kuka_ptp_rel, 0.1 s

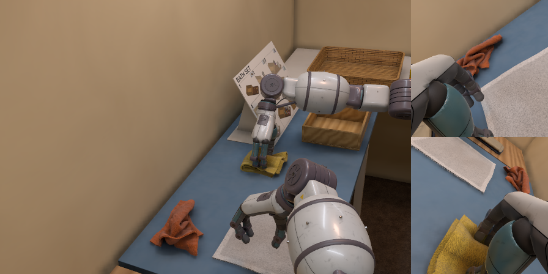R joints 58 38 -29 76 83 -85 -71, 734 -298 831, 0 2 -100, 9 100 2, 46, tips 21 21 153, 30 88 155, 6 88 154. L joints 64 52 -62 127 28 -79 64, 605 150 904, 2 0 -100, -100 7 -2, 52, tips 21 -22 153, 30 -94 155, 6 -95 154. Torso joints 499. Camera 343 943 1693, 38 -77 -50, -91 -40 -8

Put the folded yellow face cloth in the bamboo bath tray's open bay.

R: GRIP(37.2)
R: SET_index({index_x 0.0, index_y -1.6, index_z 0.1})
R: SET_middle({middle_x 0.0, middle_y -1.1, middle_z -0.1})
L: GRIP(52.2)
